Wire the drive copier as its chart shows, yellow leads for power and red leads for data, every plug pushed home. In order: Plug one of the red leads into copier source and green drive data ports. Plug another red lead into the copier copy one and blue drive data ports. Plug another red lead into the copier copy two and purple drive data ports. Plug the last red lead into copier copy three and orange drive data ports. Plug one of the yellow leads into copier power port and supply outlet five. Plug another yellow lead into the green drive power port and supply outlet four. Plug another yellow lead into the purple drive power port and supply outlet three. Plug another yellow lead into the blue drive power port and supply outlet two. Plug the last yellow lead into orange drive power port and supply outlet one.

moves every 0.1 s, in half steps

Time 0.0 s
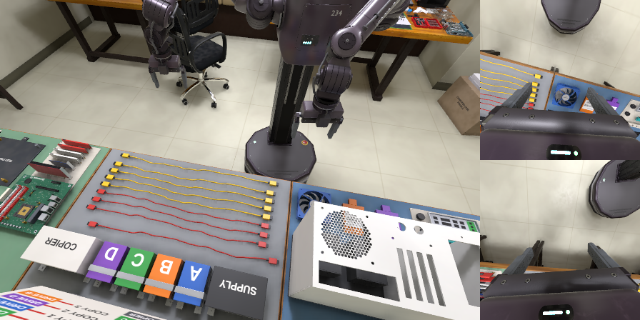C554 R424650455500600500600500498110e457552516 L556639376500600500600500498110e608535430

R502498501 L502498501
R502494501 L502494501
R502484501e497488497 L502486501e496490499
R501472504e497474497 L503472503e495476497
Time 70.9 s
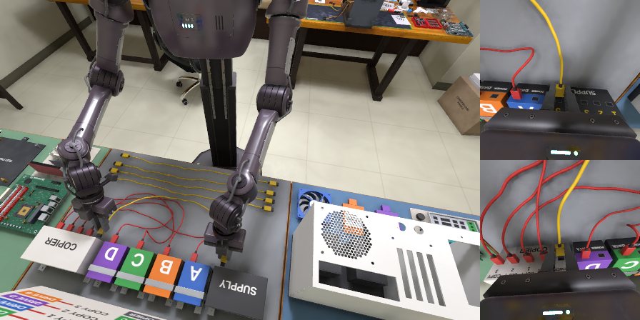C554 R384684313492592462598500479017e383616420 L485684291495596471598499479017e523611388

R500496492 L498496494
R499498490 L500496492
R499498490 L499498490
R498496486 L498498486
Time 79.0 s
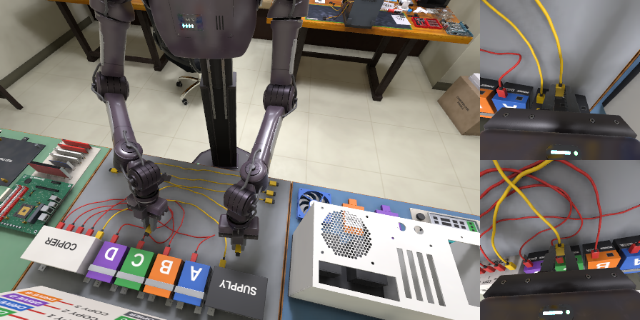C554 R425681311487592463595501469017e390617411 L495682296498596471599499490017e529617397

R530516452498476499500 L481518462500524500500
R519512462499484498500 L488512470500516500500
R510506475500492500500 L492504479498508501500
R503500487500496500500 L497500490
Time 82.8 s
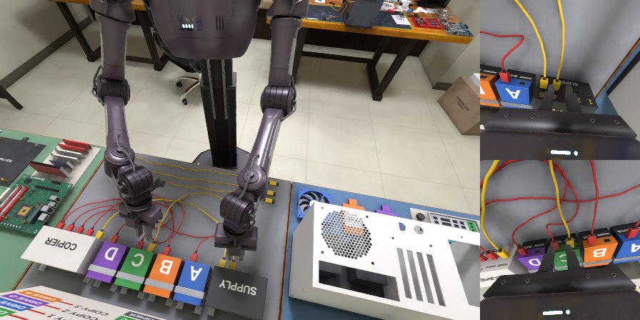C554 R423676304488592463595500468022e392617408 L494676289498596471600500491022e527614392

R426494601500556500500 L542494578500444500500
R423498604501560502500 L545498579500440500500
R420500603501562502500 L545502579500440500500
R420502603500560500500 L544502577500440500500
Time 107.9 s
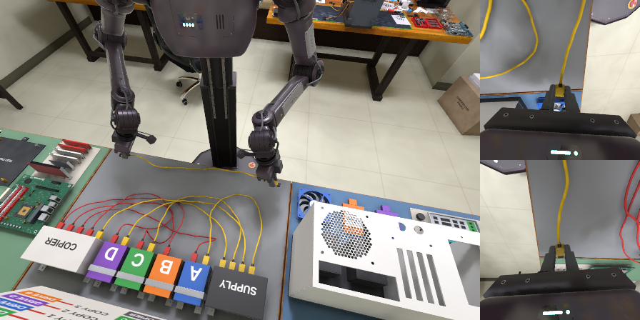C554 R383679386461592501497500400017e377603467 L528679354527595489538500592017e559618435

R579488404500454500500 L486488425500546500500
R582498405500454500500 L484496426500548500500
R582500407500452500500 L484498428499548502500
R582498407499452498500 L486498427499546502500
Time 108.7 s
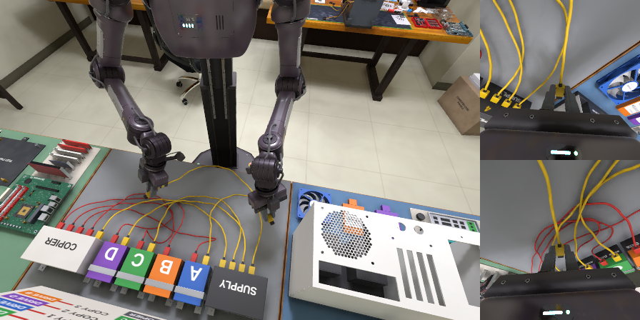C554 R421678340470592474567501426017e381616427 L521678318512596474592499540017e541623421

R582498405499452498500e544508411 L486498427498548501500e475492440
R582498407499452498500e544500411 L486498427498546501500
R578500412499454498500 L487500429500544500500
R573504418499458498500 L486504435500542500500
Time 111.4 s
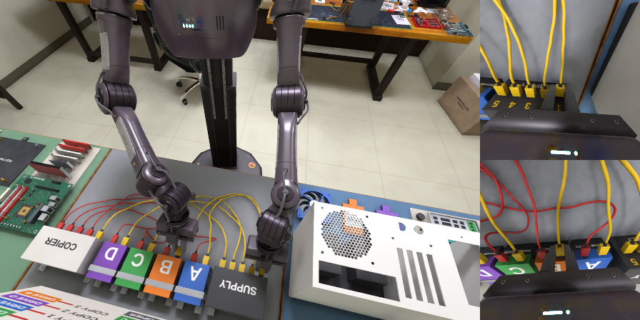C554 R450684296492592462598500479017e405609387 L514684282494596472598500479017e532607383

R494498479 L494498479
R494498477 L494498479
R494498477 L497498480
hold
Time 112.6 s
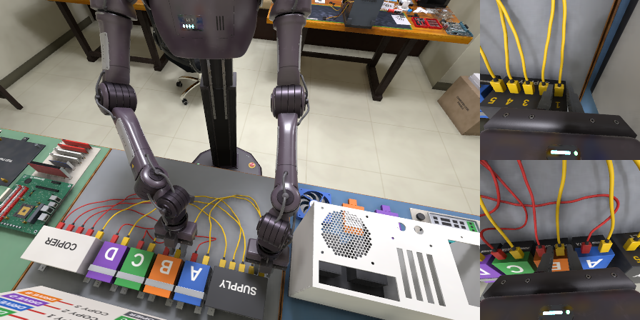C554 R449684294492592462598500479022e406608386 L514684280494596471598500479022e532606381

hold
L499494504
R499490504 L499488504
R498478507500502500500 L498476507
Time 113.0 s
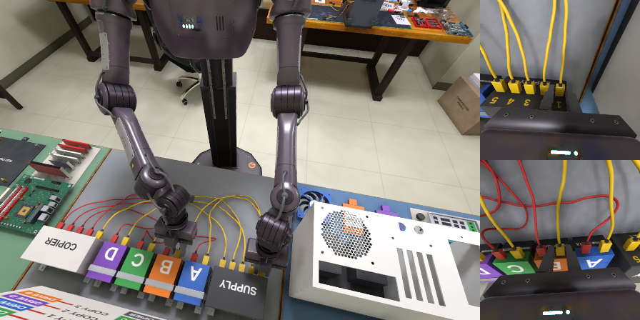C554 R449683294492592462598500479022e405608386 L513684280494596471598500479022e532606382

R496460522498504501500e486504508 L492458523496496501500
R495448543498508501528e476512525 L486446545494492502529
R489442567498514501500e473524545 L482444571492486500500
R488444584496516501500 L477444589488482501500
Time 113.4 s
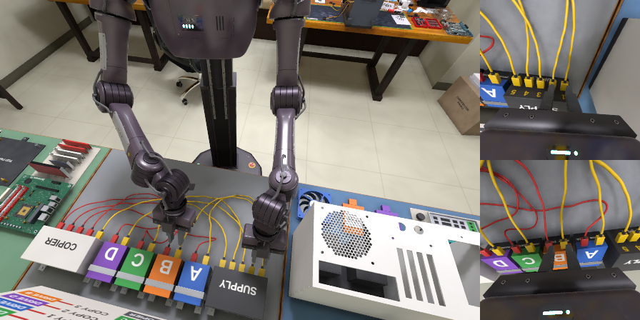C554 R448673302489592461596500473022e400612393 L511673289495594467599499485022e533615395

R488450592496518501500 L475450596486482502500
R489458594496520501500 L475458596486482502500
R490472575497516503500 L478472579490484501500
R492488546499510502500 L485488552494490502500e532502533
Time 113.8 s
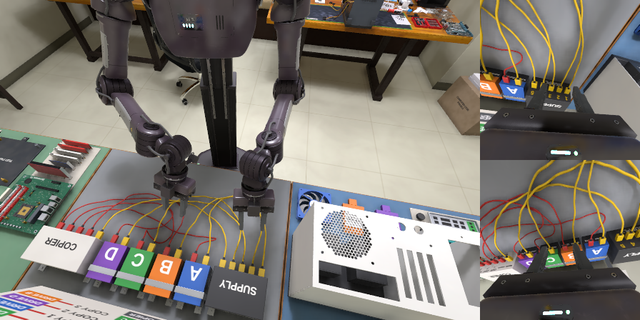C554 R446664322483590460592500461050e394617407 L506664309499590457600500498050e540622415

R495498520 L492498523498496501500
R500500508 L498502507
hold
hold
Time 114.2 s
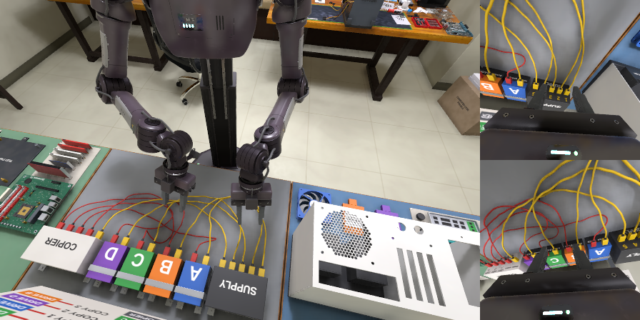C554 R445664324482590460591500460050e393617409 L505664311500590456600500500050e543622417

L499496504
hold
hold
R500500500
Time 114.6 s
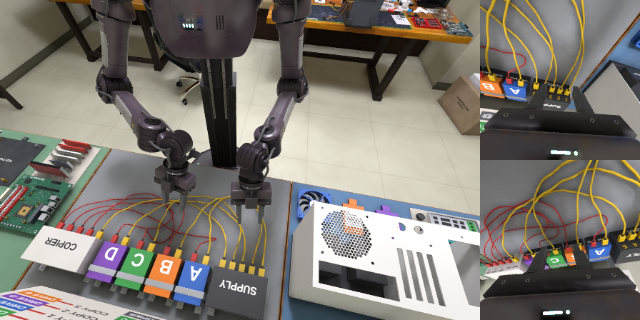C554 R445663324482590460591500460050e393617409 L505663312500590456600500500050e543622417

hold
hold
hold
hold
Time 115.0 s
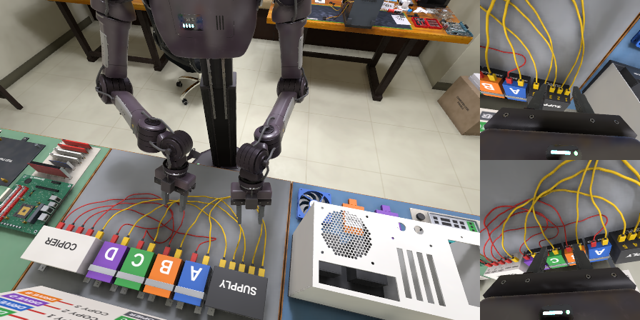C554 R445664324482590460591500460050e393617409 L505663311500590456600500500050e543622417

hold
hold
hold
hold
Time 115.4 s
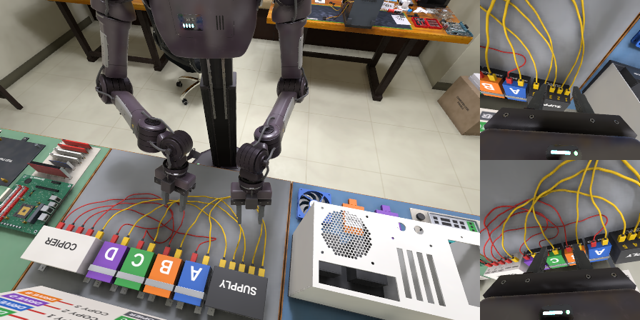C554 R445664324482590460591500460050e393617409 L505663311500590456600500500050e543622417

done
